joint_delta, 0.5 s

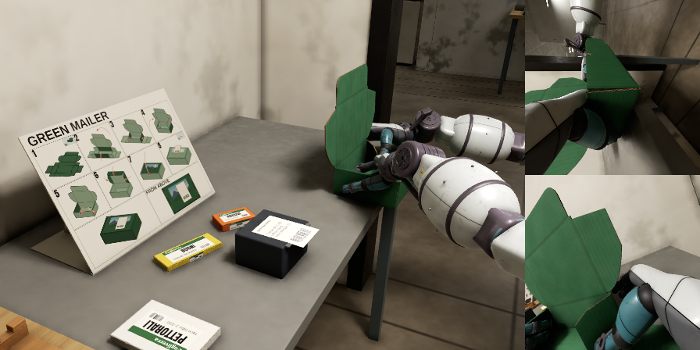R joints 53 24 -18 81 85 -37 7, 865 -113 30, 15 89 -44, 97 -5 22, 95, tips 23 2 154, 30 118 155, 6 118 154. L joints 68 45 -55 104 39 -33 -46, 821 124 33, 81 9 -58, -11 99 -1, 5, tips 21 -59 152, 30 -83 154, 6 -86 154. Torso joints 432. Base. Camera 482 1243 596, 42 -80 -42, -88 -47 0

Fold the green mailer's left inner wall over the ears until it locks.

R496496500498502504485516t488484495i500500500m500500500 L499500502502495500501503t501502500i500498500m500499500 B500500500
